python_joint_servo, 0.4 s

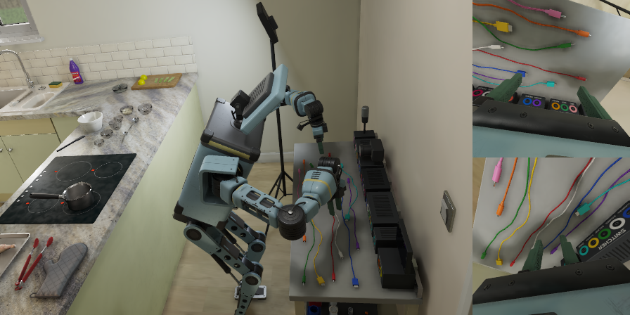R joints 109 42 -77 111 79 -103 108, 495 -203 120, 11 -10 -99, 67 74 -1, 34. L joints 119 59 -83 122 87 -93 62, 456 265 147, 15 1 -99, 1 100 1, 110. Torso joints 397. Base. Camera 412 -1521 1239, -19 83 -53, 98 14 -13
right.servo_j([1.910, 0.727, -1.340, 1.931, 1.378, -1.789, 1.892])
right.gripper.move(0.034)
left.servo_j([2.072, 1.034, -1.447, 2.135, 1.517, -1.624, 1.089])
left.gripper.move(0.110)
torso.move(0.397)
base.move(0.000, 0.000, 0.000)

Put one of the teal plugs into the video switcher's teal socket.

right.servo_j([1.952, 0.555, -1.445, 1.723, 1.417, -1.770, 2.498])
left.servo_j([2.070, 1.035, -1.448, 2.135, 1.516, -1.621, 1.088])
torso.move(0.398)
